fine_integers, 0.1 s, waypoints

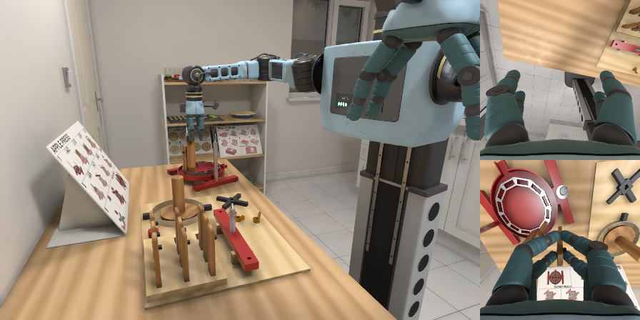R 330 -543 984, 1 0 -100, 27 96 0, 0, tips 19 -6 130, 19 7 131, -19 11 131, -19 -11 131. L 409 290 1167, 0 0 -100, 0 -100 0, 112, tips 19 66 131, 19 -66 131, -19 -66 131, -19 66 131. Base. Camera 744 470 1212, -49 -82 -28, -86 51 0
33033,-54297,98407,4199,31080,21,0,1857,-584,13017,1857,718,13069,-1857,1093,13104,-1857,-1142,13101,40890,29049,116706,-31407,6,28,11170,1857,6610,13105,1857,-6606,13105,-1857,-6606,13105,-1857,6611,13103,0,0,0

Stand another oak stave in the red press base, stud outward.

28318,-56605,95942,6581,30707,-41,61,1857,-395,12945,1857,373,12876,-1857,554,12896,-1857,-602,12896,40912,29077,116706,-31407,6,2,11170,1857,6610,13104,1857,-6606,13105,-1857,-6606,13105,-1857,6614,13101,55,46,4
